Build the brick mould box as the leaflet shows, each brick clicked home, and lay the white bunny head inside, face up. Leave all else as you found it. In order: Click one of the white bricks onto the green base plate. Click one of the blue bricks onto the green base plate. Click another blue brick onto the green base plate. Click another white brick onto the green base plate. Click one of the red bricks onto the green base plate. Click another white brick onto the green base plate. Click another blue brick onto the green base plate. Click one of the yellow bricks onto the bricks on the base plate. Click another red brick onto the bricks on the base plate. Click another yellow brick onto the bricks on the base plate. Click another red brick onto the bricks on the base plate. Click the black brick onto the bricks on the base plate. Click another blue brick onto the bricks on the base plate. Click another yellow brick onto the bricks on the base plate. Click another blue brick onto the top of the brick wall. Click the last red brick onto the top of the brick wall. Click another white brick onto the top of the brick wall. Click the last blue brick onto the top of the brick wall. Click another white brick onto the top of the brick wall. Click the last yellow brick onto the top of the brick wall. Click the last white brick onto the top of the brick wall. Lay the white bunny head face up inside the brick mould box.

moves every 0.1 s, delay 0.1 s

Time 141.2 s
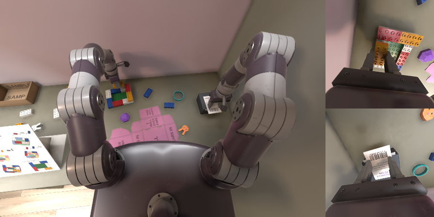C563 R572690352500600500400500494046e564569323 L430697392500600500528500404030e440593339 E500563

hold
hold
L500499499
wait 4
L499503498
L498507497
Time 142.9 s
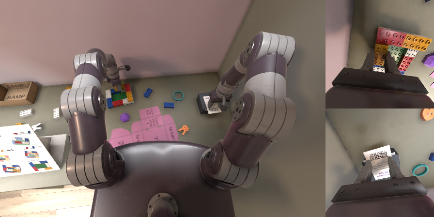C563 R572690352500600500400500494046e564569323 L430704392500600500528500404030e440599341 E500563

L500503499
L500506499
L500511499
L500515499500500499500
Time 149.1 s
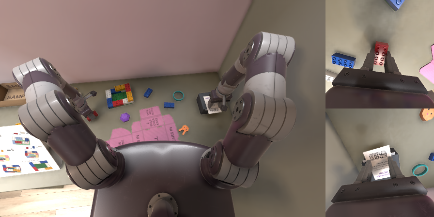C563 R572690352500600500400500494046e564569324 L394707345500600500567500425030e413586321 E500563

L512469523500507500500
L517479534500510499500
L521489543500512499500
L523496546500514500500
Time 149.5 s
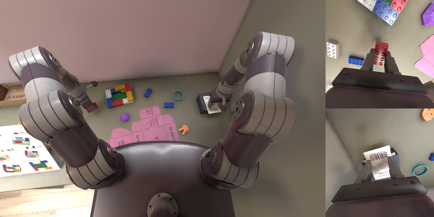C563 R572690353500600500400500494046e564569324 L399694355500600500558500419030e419577323 E500563

L523499546501514500500
L523500546501514499500
L522501543501513499500
L519503539501512500500
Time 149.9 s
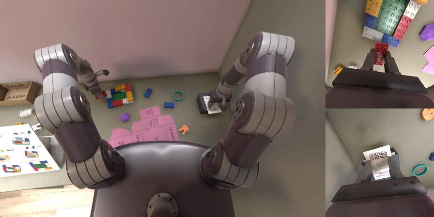C563 R572690352500600500400500494046e564569324 L409694375500600499541499409030e426584332 E500563

L513505528501508500500
L508506516501505500500
L504505506
L501504500
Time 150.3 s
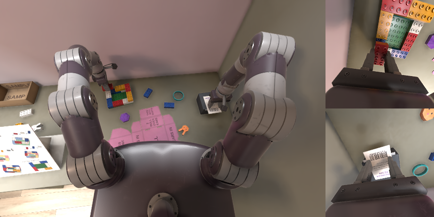C563 R572690352500600500400500494046e564569323 L415696387500600499528499404030e431592337 E500563

hold
hold
hold
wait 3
L499503499
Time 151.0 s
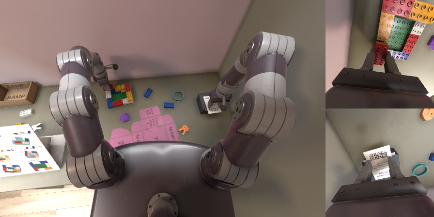C563 R572690352500600500400500494046e564569324 L415697388500600500528500404030e431593338 E500563

L498507498
L499509498
L500509499
L501508499
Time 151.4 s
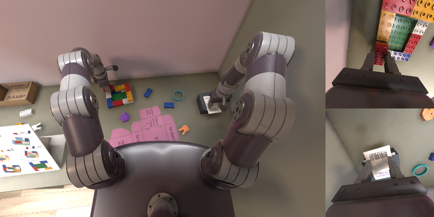C563 R572690352500600500400500494046e564569324 L414700387500600500528500404030e430595338 E500563

L501507499
L501505499
L501502500
L501502499
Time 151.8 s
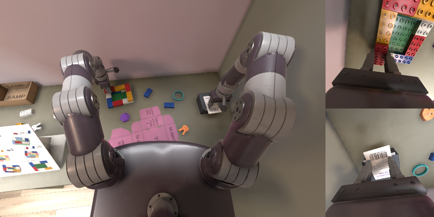C563 R572690352500600500400500494046e564569324 L415704387500600500528500404030e430599339 E500563

L500502499
L500504499
L500507499
L500512499
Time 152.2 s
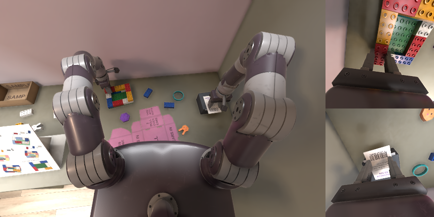C563 R572690352500600500400500494046e564569324 L415704388500600500528500404030e430600339 E500563

L500516499
L500517499501501498500
L500513499501501497500
L500513499500501500500
